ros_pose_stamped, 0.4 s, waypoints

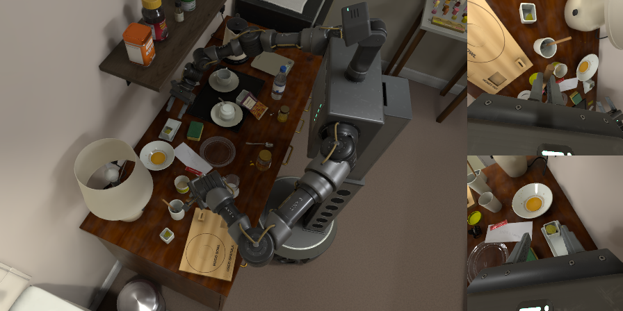R 727 -96 148, 31 67 -68, 91 -42 0, 60. L 523 346 228, 35 -16 -92, 64 -68 36, 11. Base. Camera 342 865 1458, 4 -51 -86, -98 -18 6
right_pose: {position: {x: 0.7268, y: -0.0961, z: 0.1476}, orientation: {x: -0.771, y: -0.496, z: -0.337, w: 0.215}}
right_gripper: {position: 0.0602}
left_pose: {position: {x: 0.5228, y: 0.3460, z: 0.2277}, orientation: {x: 0.907, y: 0.372, z: 0.136, w: 0.145}}
left_gripper: {position: 0.0105}
base: {forward: 0.0000, left: 0.0000, turn_left: 0.000}

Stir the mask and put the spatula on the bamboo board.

right_pose: {position: {x: 0.7269, y: -0.0963, z: 0.1475}, orientation: {x: -0.771, y: -0.496, z: -0.337, w: 0.215}}
left_pose: {position: {x: 0.4569, y: 0.4113, z: 0.2050}, orientation: {x: 0.859, y: 0.485, z: 0.027, w: 0.162}}
left_gripper: {position: 0.0002}
base: {forward: 0.0002, left: 0.0000, turn_left: 0.000}
